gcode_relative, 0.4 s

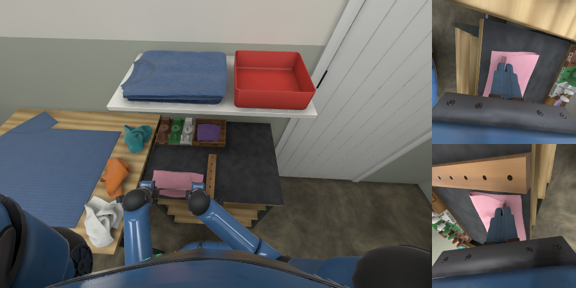R 382 106 35, 49 18 -85, -87 0 -50, 2. L 379 303 36, 50 13 -86, 86 0 50, 2. Head 3 54. Camera 103 4 794, 58 3 -81, 5 -100 0

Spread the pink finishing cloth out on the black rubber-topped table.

T1 G91 G1 X-6.9 Y-0.6 Z-6.8 A0.3 B0.0 C0.4 S5.5
T2 G91 G1 X-7.5 Y0.3 Z-7.3 A0.2 B0.0 C0.2 S3.2
